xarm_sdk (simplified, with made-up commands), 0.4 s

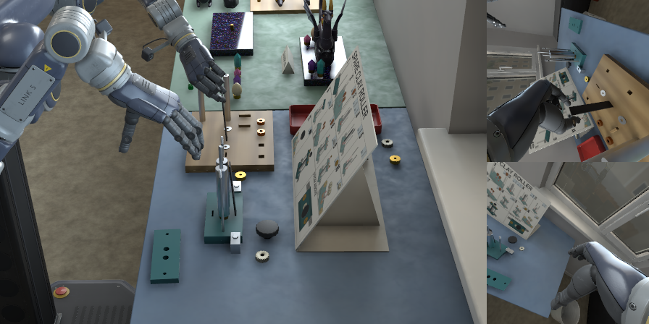R 361 -470 387, 0 0 -100, 100 0 0, 96, tips 15 -12 123, 21 106 124, 4 106 125, -13 107 122, -28 104 102. L 428 118 150, 68 1 -74, -2 100 0, 13, tips 15 -27 125, 15 -67 126, 6 -44 74, -10 -40 66, -22 -39 60. Base. Camera 531 -1569 1100, -3 83 -56, 100 1 -3
right.set_servo_cartesian([361.0, -470.5, 386.7, -179.9, -0.1, 90.0])
right.set_gripper_position(850)
right.move_thumb(14.9, -12.0, 123.1)
right.move_index(21.1, 105.6, 124.2)
right.move_middle(3.9, 106.3, 125.3)
right.move_ring(-12.5, 106.7, 121.6)
right.move_little(-28.1, 104.4, 102.2)
left.set_servo_cartesian([428.0, 118.2, 149.6, -179.9, 42.7, -178.8])
left.set_gripper_position(117)
left.move_thumb(15.1, -27.1, 124.5)
left.move_index(15.4, -67.2, 126.1)
left.move_middle(6.1, -43.5, 74.0)
left.move_ring(-9.5, -40.1, 65.9)
left.move_little(-21.6, -39.2, 59.8)
base.move(0.0, 0.0, 0.0)

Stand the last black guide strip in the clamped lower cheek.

right.set_servo_cartesian([361.2, -470.5, 386.6, -179.9, -0.1, 90.0])
left.set_servo_cartesian([428.1, 118.2, 145.2, -179.9, 42.7, -178.8])
left.set_gripper_position(0)
left.move_thumb(15.2, -33.7, 124.6)
left.move_index(16.4, -58.0, 126.2)
left.move_middle(6.1, -43.5, 73.2)
left.move_ring(-9.5, -40.1, 65.5)
left.move_little(-21.4, -39.2, 59.4)
